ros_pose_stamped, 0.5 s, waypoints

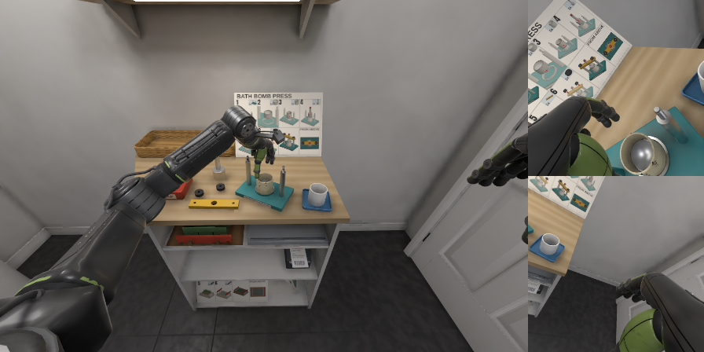R 390 -233 303, 0 0 -100, 100 0 0, 96, tips 15 -12 123, 21 106 124, 4 106 125, -13 107 122, -28 104 102. L 630 195 118, 0 0 -100, -99 16 0, 79, tips 15 0 124, 24 -94 125, 6 -94 125, -10 -40 66, -22 -39 60. Camera 106 26 494, 76 24 -60, 30 -95 0
right_pose: {position: {x: 0.3903, y: -0.2331, z: 0.3029}, orientation: {x: -0.707, y: -0.707, z: -0.001, w: 0.001}}
right_gripper: {position: 0.0960}
right_thumb: {thumb_x: 0.0150, thumb_y: -0.0120, thumb_z: 0.1231}
right_index: {index_x: 0.0211, index_y: 0.1056, index_z: 0.1242}
right_middle: {middle_x: 0.0040, middle_y: 0.1062, middle_z: 0.1253}
right_ring: {ring_x: -0.0125, ring_y: 0.1067, ring_z: 0.1216}
right_little: {little_x: -0.0281, little_y: 0.1044, little_z: 0.1022}
left_pose: {position: {x: 0.6296, y: 0.1950, z: 0.1184}, orientation: {x: -0.649, y: 0.761, z: 0.000, w: 0.002}}
left_gripper: {position: 0.0793}
left_thumb: {thumb_x: 0.0151, thumb_y: 0.0003, thumb_z: 0.1245}
left_index: {index_x: 0.0242, index_y: -0.0942, index_z: 0.1254}
left_middle: {middle_x: 0.0063, middle_y: -0.0939, middle_z: 0.1255}
left_ring: {ring_x: -0.0099, ring_y: -0.0402, ring_z: 0.0656}
left_little: {little_x: -0.0215, little_y: -0.0388, little_z: 0.0596}

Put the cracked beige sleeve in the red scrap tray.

right_pose: {position: {x: 0.3902, y: -0.2328, z: 0.3029}, orientation: {x: -0.707, y: -0.707, z: -0.001, w: 0.001}}
left_pose: {position: {x: 0.6281, y: 0.1884, z: 0.1173}, orientation: {x: -0.644, y: 0.765, z: 0.001, w: 0.002}}
left_thumb: {thumb_x: 0.0151, thumb_y: 0.0002, thumb_z: 0.1245}
left_index: {index_x: 0.0242, index_y: -0.0944, index_z: 0.1254}
left_middle: {middle_x: 0.0063, middle_y: -0.0940, middle_z: 0.1255}
left_ring: {ring_x: -0.0100, ring_y: -0.0403, ring_z: 0.0653}
left_little: {little_x: -0.0207, little_y: -0.0395, little_z: 0.0597}
